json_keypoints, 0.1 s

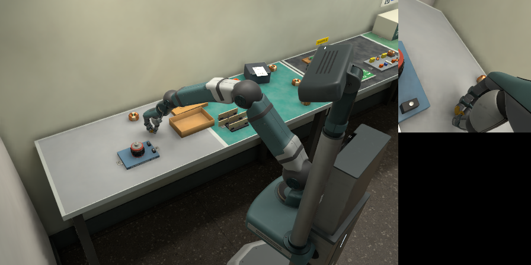R 722 121 853, 0 0 -100, 99 16 0, 5, tips 15 36 124, 22 55 125, 4 56 125. Base. Camera -267 864 1868, 52 -56 -64, -73 -69 0
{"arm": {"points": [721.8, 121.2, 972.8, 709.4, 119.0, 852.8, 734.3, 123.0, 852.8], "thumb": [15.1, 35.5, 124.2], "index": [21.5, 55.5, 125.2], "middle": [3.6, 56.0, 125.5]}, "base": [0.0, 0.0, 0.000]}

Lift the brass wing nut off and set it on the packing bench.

{"arm": {"points": [721.0, 120.8, 958.6, 711.4, 118.8, 838.6, 731.1, 122.0, 838.7], "thumb": [15.4, 43.8, 122.2], "index": [20.9, 50.1, 123.4], "middle": [3.9, 52.4, 123.8]}}
